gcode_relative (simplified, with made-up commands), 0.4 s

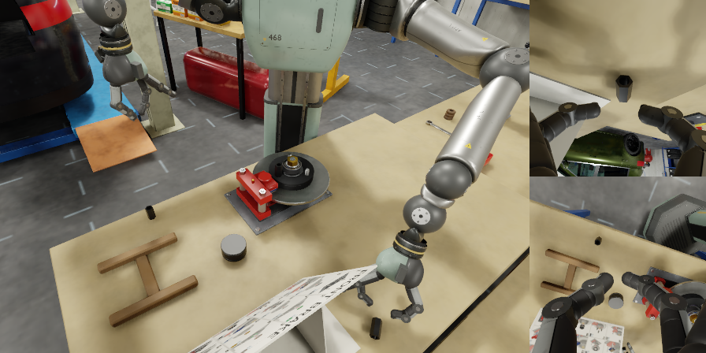R 414 -359 313, -1 0 -100, -91 41 0, 8, tips 0 -14 145, 23 102 129, 0 12 147, -23 102 130. L 694 252 46, 47 -21 -86, 34 94 -4, 37, tips 0 30 129, 23 -101 131, 0 -25 130, -23 -102 130. Base. Camera 1030 42 707, -74 -10 -67, -14 99 1

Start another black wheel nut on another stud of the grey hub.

T1 G91 G1 X0.0 Y0.0 Z0.0 A0.0 B0.0 C0.0 S8.6
T2 G91 G1 X6.9 Y1.0 Z-1.9 A-0.8 B0.1 C2.8 S35.1
T2 M100 (thumb) 0.0 -0.9 0.7
T2 M100 (middle) 0.0 -2.2 1.0
